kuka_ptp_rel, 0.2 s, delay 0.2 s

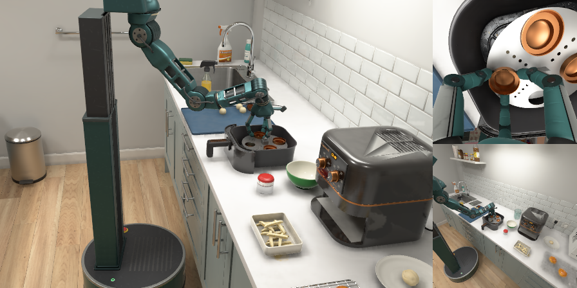R joints 17 37 78 40 -102 116, 578 -84 76, 0 0 -100, -50 -87 0, 50, tips 0 -34 152, 28 16 152, -29 17 152. Torso joints 754. Base. Camera 255 -1823 878, 7 90 -44, 100 -5 5

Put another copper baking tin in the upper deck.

PTP_REL {A1 0.01, A2 -0.01, A3 0.06, A4 0.01, A5 -0.04, A6 0.02}
GRIP(55.2)
SET_thumb({thumb_x 0.0, thumb_y -1.9, thumb_z 0.3})
SET_index({index_x 1.3, index_y 1.2, index_z 0.2})
SET_middle({middle_x -1.3, middle_y 0.1, middle_z 0.2})
